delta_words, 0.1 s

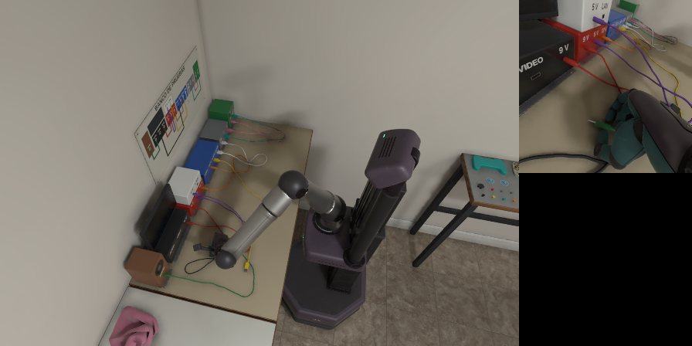R -200 1223 582, -37 93 6, 11 -2 99, 9, tips 18 30 106, 18 64 108, 6 43 74, -10 40 66, -21 39 59. Base. Camera 1220, 0 78 63, 100 0 0

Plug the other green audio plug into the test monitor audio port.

R right 0 close 7t500505500i501495500m500500500r500500500l500500500
